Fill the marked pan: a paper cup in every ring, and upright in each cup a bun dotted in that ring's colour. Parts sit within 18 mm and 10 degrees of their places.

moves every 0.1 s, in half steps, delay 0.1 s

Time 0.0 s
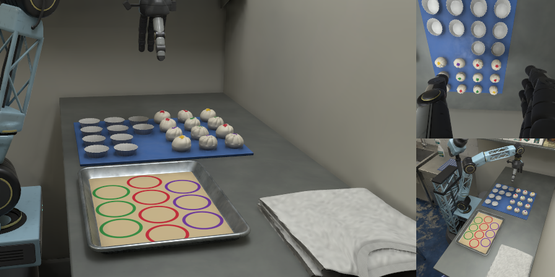C517 R459563683500600499473501596152t500408676i530590678m500590678r470590678e390515593

hold
B495500500
B483500500
B466500500
B452500500
B445500500
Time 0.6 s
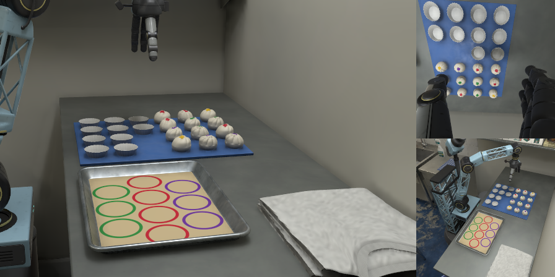C517 R448563680499600499473501596152t500408676i530590678m500590678r470590678e379515590

B445500500
B451500500
B463500500
B480500500
hold
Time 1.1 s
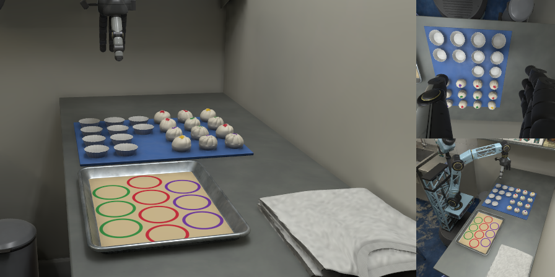C517 R427562674500600499473501596152t500408676i530590678m500590678r470590678e359515584

hold
hold
hold
hold
hold
R500496500
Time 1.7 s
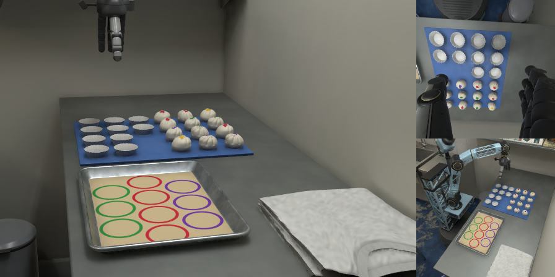C517 R427563674500600499473501596152t500408676i530590678m500590678r470590678e359515584

R500488500e500488500
R500476500e500474500
R499464498e499460498
R499454498e500456500
R500446500e501454502
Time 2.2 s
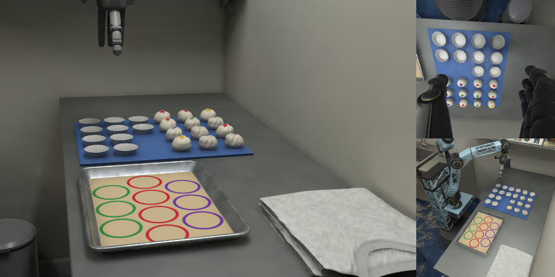C517 R427556674500600499473501596152t500408676i530590678m500590678r470590678e359509584

R500444500e501454502
R500450500e501454502
R499454498e500454500
R500456500e500454500
R502454499e500454500
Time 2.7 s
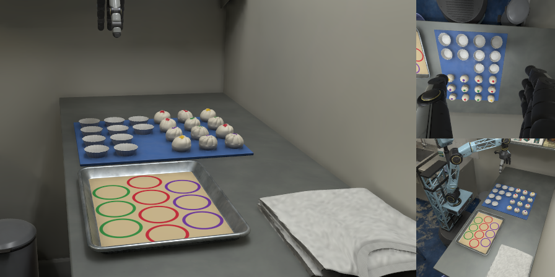C517 R427543674500600499473501596152t500408676i530590678m500590678r470590678e359497584

R500454500e500454500
R500454500e500454500
R500454500e500454500
R500454500e500454500
R499454498e500454500
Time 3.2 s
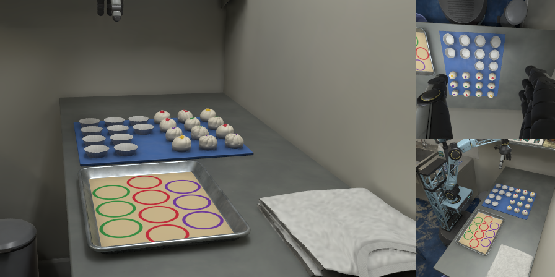C517 R427531674500600499473501596152t500408676i530590678m500590678r470590678e359486584

R499452498e500454500
R500452500e500454500
R500454500e500454500
R500458500e500454500
R500456500e500454500
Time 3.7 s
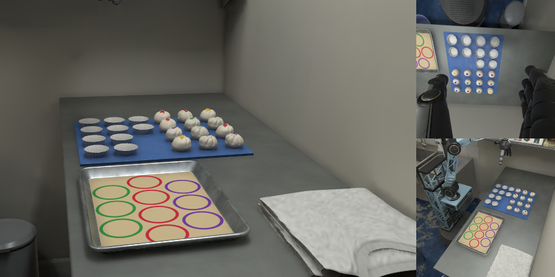C517 R427519674500600499473501596152t500408676i530590678m500590678r470590678e359474584

R500460500e499454498
R500468500e496454497
R501480497e497470499
R500490500e499488498
hold
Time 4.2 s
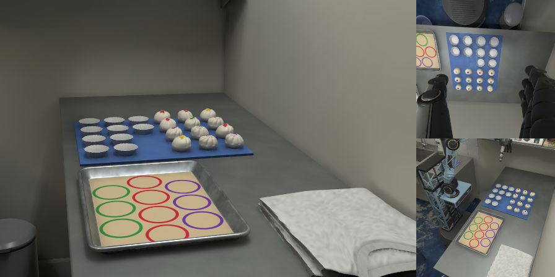C517 R427513674500600499473501596152t500408676i530590678m500590678r470590678e359465584

hold
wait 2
Ri500507497r500507497
Ri500517491r500517491
Ri500523487r500523487
Ri500522486r500522486
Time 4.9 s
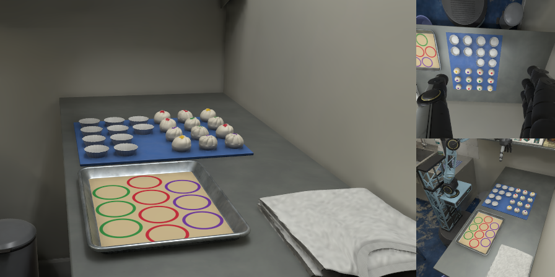C517 R427513674500600499473501596152t500408676i530605671m500590678r470605671e359466584

Ri500516489r500516489
Ri500511492r500511492
Ri500507494r500507494
Ri500504496r500504496
R501502497t500502500m500498500
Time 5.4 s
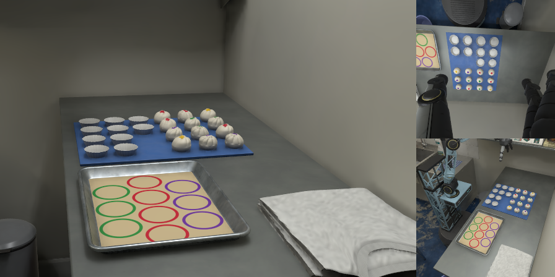C517 R427513674500600499473501596152t500407676i530623658m500590678r470623658e359466584

R503508488500504500500t500506500m500495500
R506518475500508500500t500508500m500492500
R510532457502512499500t500510500m500490500
R517546443500516500500t500510499m500490499
R520556432500520500500t500509499m500490499
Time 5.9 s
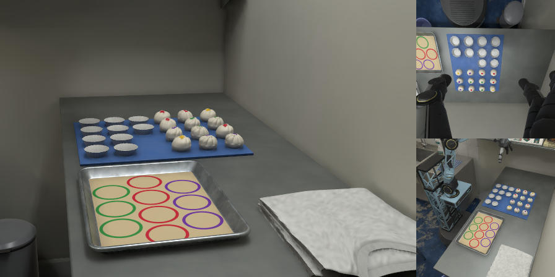C517 R429518668500600500479500598138t500418676i530624657m500579679r470624657e354464580

R521562430502520499500t500507500m500490500
R520564428502520499500t500506500m500490500
R519566429502520499500t500506500m500489500
R519570433500520500500t500507500m500489500
R518572436500520500500t500508500m500489500
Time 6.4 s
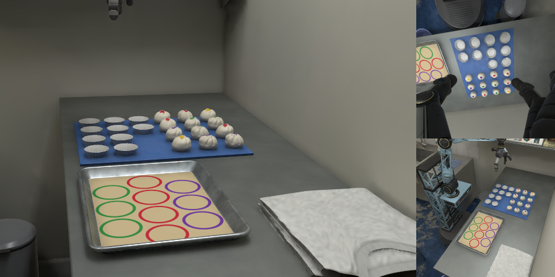C517 R434534651500600501497499600111t500428676i530624657m500563678r470624657e346462574

R518572438500518500500t500508499m500489500
R518576440500518500500t500509500m500495500
R516578441499516498500t500509500m500495500
R515580444501516497500t500509500
R514580446502516499500t500509500
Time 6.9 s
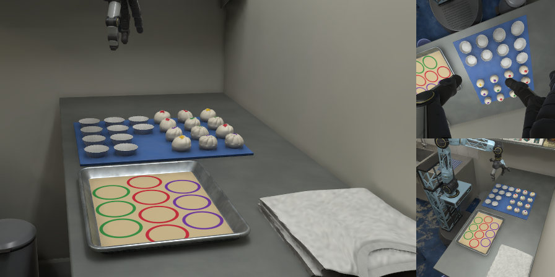C517 R438553635500600501512499599089t500440676i530624657m500552678r470624657e343462572

R516582450500516500500t500501500i500500501m500493500r500500501
R515586453500514500500t500510499i500498502m500479497r500498502
R513586454500512500500t500499500i500500501m500501500r500500501
R511586454501512497500t500502500
R512586456501512497500t500503500m500509501
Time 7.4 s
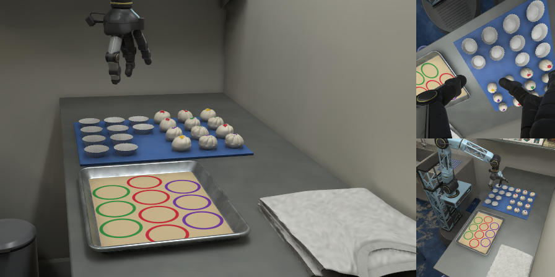C517 R442577622500600502526498597075t500446676i530624657m500545678r470624657e347462572

R511580463500512500500t500501500m500505500
R509570469500510500500
R506552477
R503534483499504498500
R503514492
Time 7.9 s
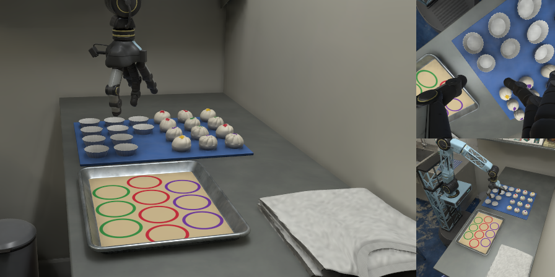C517 R444592615500600502532498595078t500448676i530625657m500550678r470625657e354463572

hold
hold
R498502501
R498518505
R495538509
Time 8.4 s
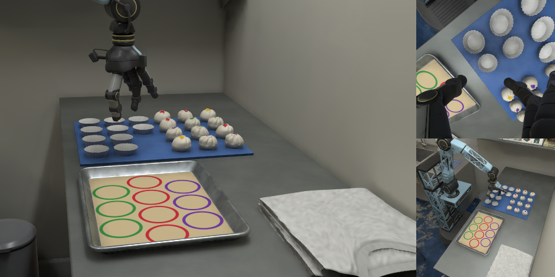C517 R444595615501600502533498594078t500448676i530625657m500550678r470625657e355463572

R497564512
R495580513
R496584511
R498576505t500502500m500498500
R498560501t500501500i500499501r500499501
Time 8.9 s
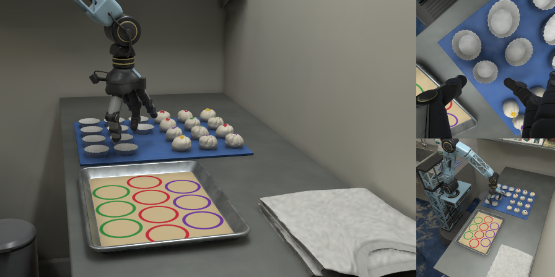C517 R443613617500600501533498594078t500448676i530625657m500550678r470625657e367467575

R500548500i500497502r500497502
R500532500t500502500i500500499m500498500r500500499
R499522498i500499500r500499500
Rt500501500i500503498r500503498
R500502500t500501500i500501500m500498500r500501500
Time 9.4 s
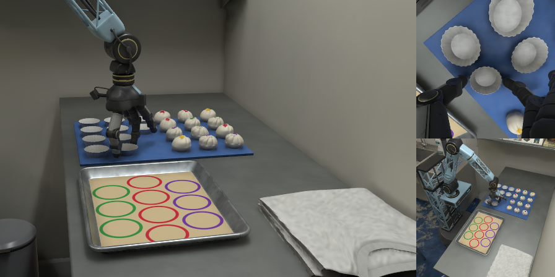C517 R443621617501600502533498594074t500450676i530624657m500547678r470624657e372468577

R500500500t500501500i500501500m500499500r500501500
Rt500503500m500497500
Rt500505500m500495500
Rt500505500
Rt500505500m500495500
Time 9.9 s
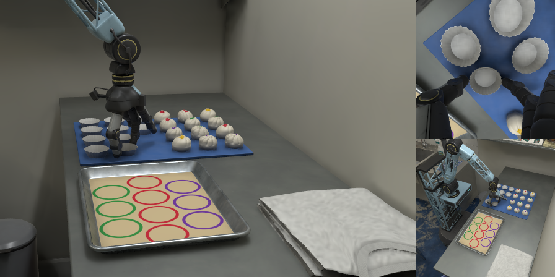C517 R443621617501600502533498594066t500454676i530623658m500543678r470623658e372468577

Rt500501500m500499500
Ri500500499m500498500r500500499
R500494500i500499500r500499500
R500484500t500501500
R500468500i500502498r500502498
R500448500
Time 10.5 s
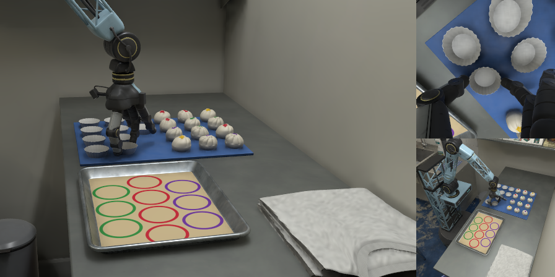C517 R443618617501600502533498594065t500454676i530617663m500542678r470617663e370468576

R500440500
R500444500
R500464500
R500482500t500502500
hold
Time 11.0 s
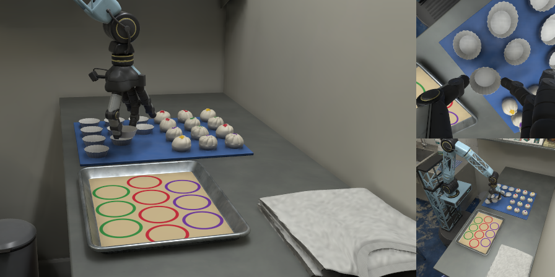C517 R443607617501600502533498594065t500454676i530617663m500542678r470617663e362465574

Rm500498500
hold
R501500497
R506500484
R511500463500502500500
R520500432500504500500
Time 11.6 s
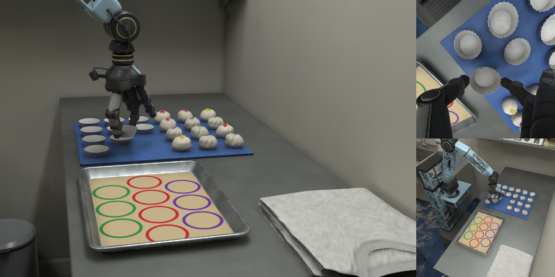C517 R444607615501600502533498594064t500455676i530617663m500542678r470617663e362465573

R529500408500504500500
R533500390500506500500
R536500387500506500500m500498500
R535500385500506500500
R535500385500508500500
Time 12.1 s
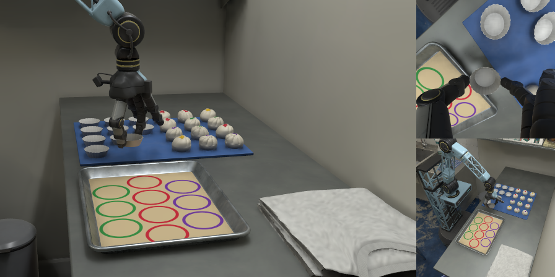C517 R452607591501600503537497593064t500455676i530617663m500542678r470617663e363465568

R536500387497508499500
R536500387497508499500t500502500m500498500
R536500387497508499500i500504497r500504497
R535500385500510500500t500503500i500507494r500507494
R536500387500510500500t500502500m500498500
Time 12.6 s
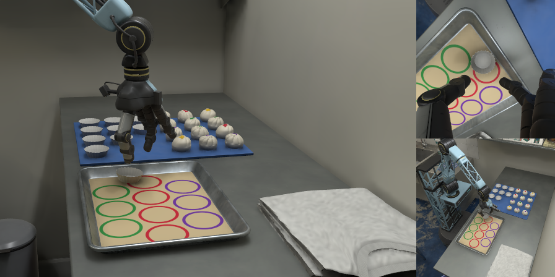C517 R461607563501600502544497590060t500456676i530618663m500539678r470618663e369467562

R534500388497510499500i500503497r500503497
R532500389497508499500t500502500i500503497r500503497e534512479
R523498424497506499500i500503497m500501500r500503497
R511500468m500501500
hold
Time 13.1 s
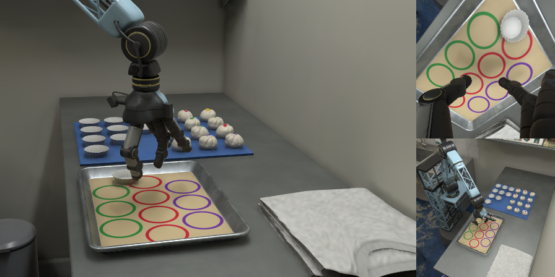C517 R469607538501600502550497587056t500458676i530621660m500538678r470621660e376470557

R498500501500500500500i500505496r500505496
R496498506500502500500t500497500m500503500
R489492519500504500500t500493500i500503497m500507500r500503497
R476490543500510500500t500490500m500510500
R460492564500520500500t500491500m500509500
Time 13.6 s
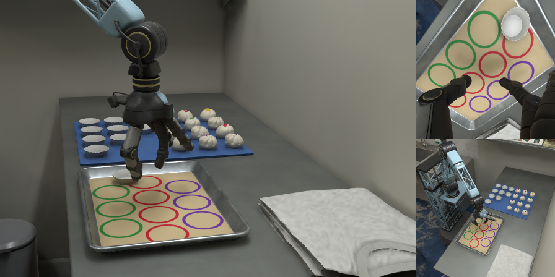C517 R467606541501600502552498585064t500455676i530625657m500543678r470625657e373468558

R453498581500528500500
R447498588500532500500
R450504584500530500500
R454508578501526502500
R464510562503518501500
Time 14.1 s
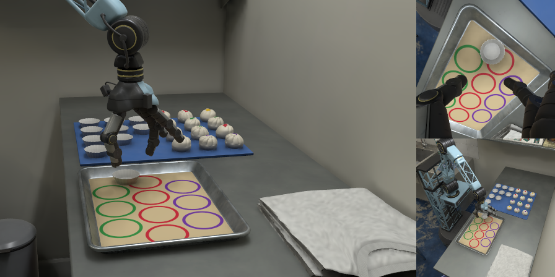C517 R455606561502600501571498570078t500448676i530625657m500550678r470625657e362465565

R476512538503512501500
R486508518
R495504507
R499500503500500500500
hold
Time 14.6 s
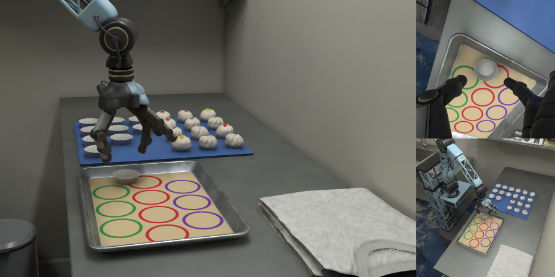C517 R450608568502600501576498565078t500448676i530625657m500550678r470625657e360464566

hold
R503516501
R503532501
R504548503
R501550502t500502500m500498500
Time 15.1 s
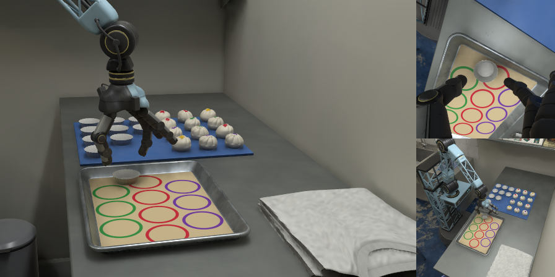C517 R451612568502600501576498565078t500448676i530625657m500550678r470625657e364465566

R501548502t500501500i500499501r500499501
R500540500i500497503r500497503
R500528500t500502500i500500501m500498500r500500501
R500518500t500501500i500499501r500499501
Ri500501499r500501499
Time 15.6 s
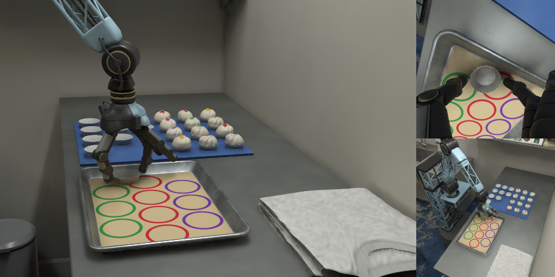C517 R451622569502600501576498565075t500449676i530624658m500548678r470624658e372468566

Rt500501500i500500499m500498500r500500499
Ri500502498m500499500r500502498
Rt500503500m500497500
Rt500505500m500495500
Rm500495500
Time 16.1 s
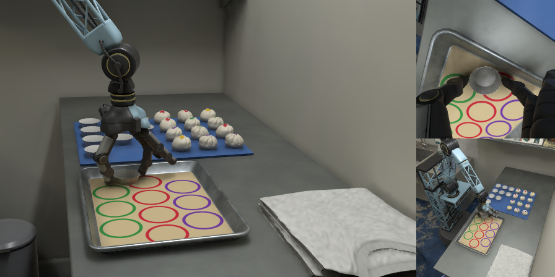C517 R451623569502600501576498565069t500452676i530622660m500545678r470622660e372468566

Rt500505500m500495500
Rt500501500m500499500
Rt500501499i500501499m500498499r500501499
R500494500
R500484500
R500464500i500501499m500499500r500501499
R500442500i500501499r500501499
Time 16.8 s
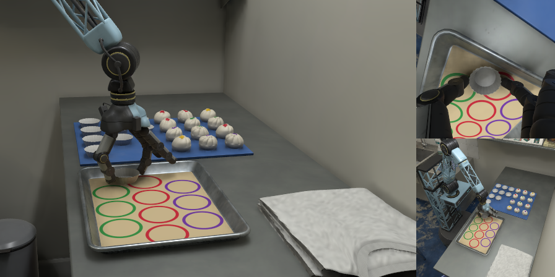C517 R451621569502600501576498565065t500453676i530621661m500542678r470621661e369467566

R498434501
R497440499m500498500
R500460500
R502480499
hold
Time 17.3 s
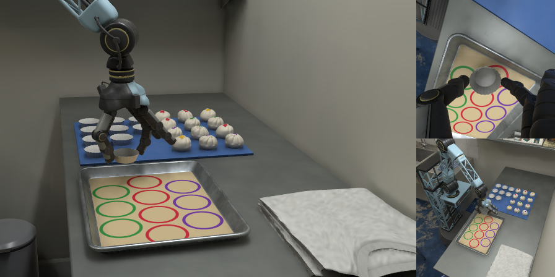C517 R451607569502600501576498565065t500454676i530619662m500542678r470619662e360464566

Rt500501500
R500500500
R501500497
R506500484
R515500466
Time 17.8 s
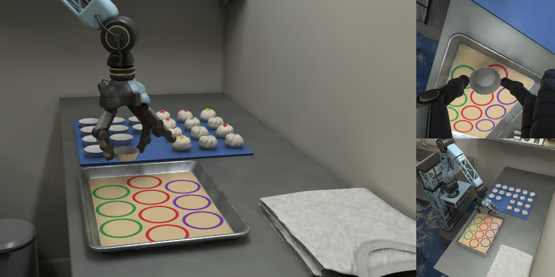C517 R451607568502600501576498565065t500454676i530619662m500542678r470619662e360464566

R528500435
R538500410
R545500396
R545500391
R547500390
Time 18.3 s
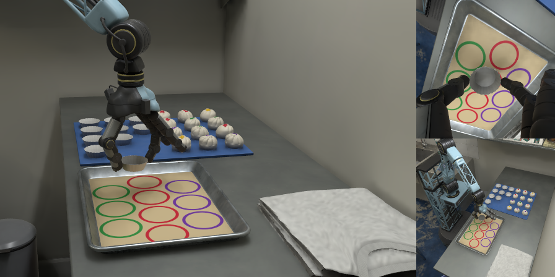C517 R462607544501600502576498565065t500454676i530619662m500542678r470619662e369467561

R547500390
R547500390
R547500390e553524476
R547500390e558526483
R547502395e560528486
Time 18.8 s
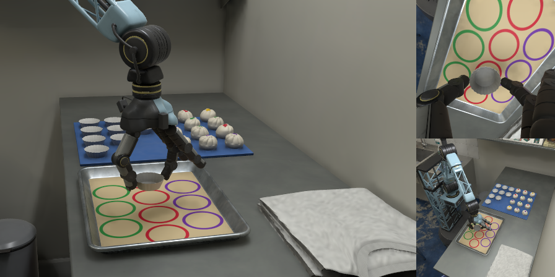C517 R473607519501600502576497565065t500454676i530619662m500542678r470619662e383473554

R541512402497500499500e560532482
R535528416e560534482
R525544441e556534488
R517552463
R507552483
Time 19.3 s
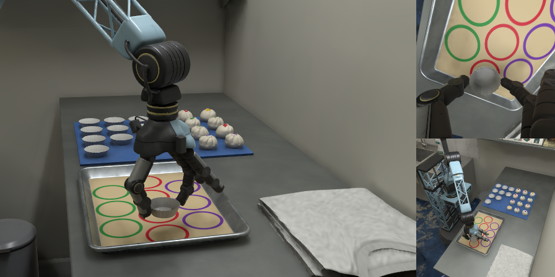C517 R481615500501600502576498565065t500454676i530619662m500542678r470619662e398481549

R502544495
R498532501
R501522502
hold
R500504500
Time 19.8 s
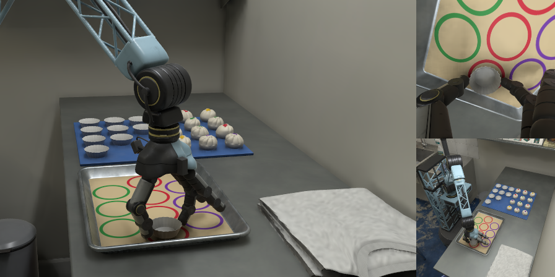C517 R481623499502600502576498565065t500454676i530619662m500542678r470619662e402484548

hold
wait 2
R498498501i500501499m500499500r500501499
Rt500499500i500501500m500499500r500501500
R500498500m500501500r500501500
Ri500501499
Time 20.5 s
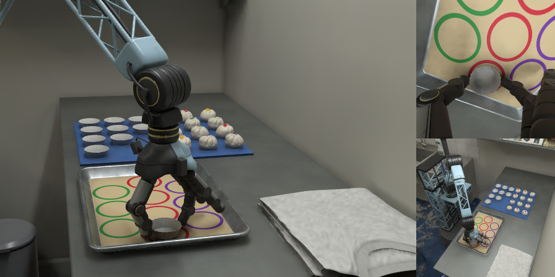C517 R481623500502600501576498565065t500453676i530618662m500542678r470619662e401484548

Rt500499500i500500501m500502500
R500496500i500498502m500501500
R500480500t500497500i500499500m500503500
R497460504t500494500i500502498m500506500r500503498
R491432518t500495500i500506495m500506500r500505496
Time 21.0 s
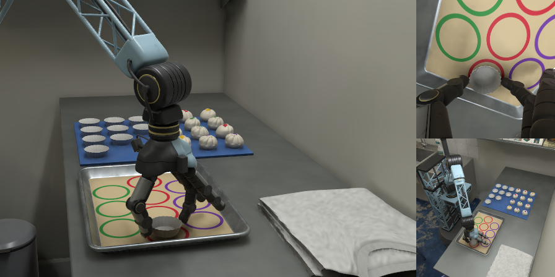C517 R481619500502600501576498565071t500451676i530616665m500546678r470619662e399482548

R481418538t500497500i500505496r500505496
R466430568i500505496r500504496
R454460589500502500500i500505496
R451484604501504502500r500503498
R447494606501504502500r500503497
